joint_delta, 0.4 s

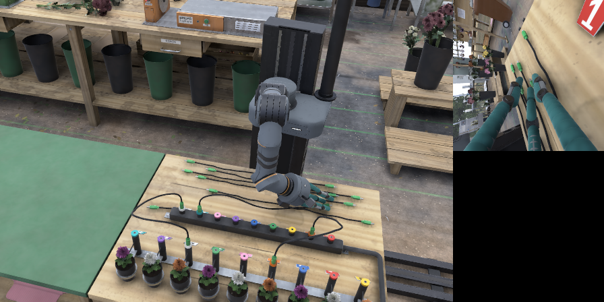R joints -3 -11 58 122 51 65 12, 361 280 831, -48 67 -57, 87 28 -41, 26. Torso joints 734. Base. Camera 1415 286 1861, -73 -27 -63, -36 93 2

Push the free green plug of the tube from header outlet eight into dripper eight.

R502502499513507495487500 B500500500
